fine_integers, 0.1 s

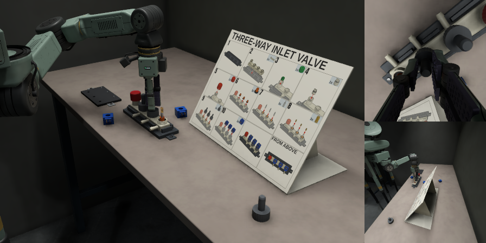R 605 -23 928, 0 0 -100, 62 79 0, 20. Base. Camera 85 -993 1391, 49 76 -44, 83 -55 -2
60514,-2338,92799,-10288,-29655,53,1972,0,0,0

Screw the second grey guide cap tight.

60525,-2342,92840,-10277,-29660,49,2654,14,0,1
